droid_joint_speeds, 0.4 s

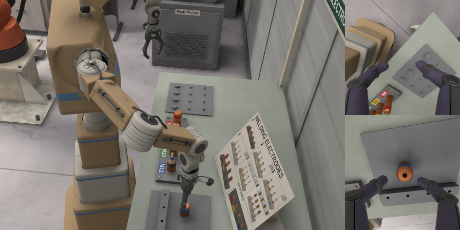R joints 90 69 -122 92 -58 -1 -131, 316 -502 94, 0 0 -100, -44 -90 0, 52, tips 0 -35 146, 0 34 147. L joints 112 46 -119 128 -71 4 15, 309 298 221, 0 0 -100, 89 45 0, 49, tips 0 33 146, 0 -33 147. Torso joints 658. Base. Camera 69 -1307 1245, 16 73 -66, 98 -18 4

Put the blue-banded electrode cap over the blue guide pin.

[-0.06, -0.01, -0.01, -0.03, 0.06, -0.01, -0.01, 0.59, 0.000, 0.000, 0.000, 0.000, 0.000, 0.000, 0.00, 0.00, 0.00, 0.00, 0.00, 0.00, 0.00, 0.61, 0.000, 0.000, 0.000, 0.000, 0.000, 0.000, 0.000, 0.000, 0.000, 0.000]
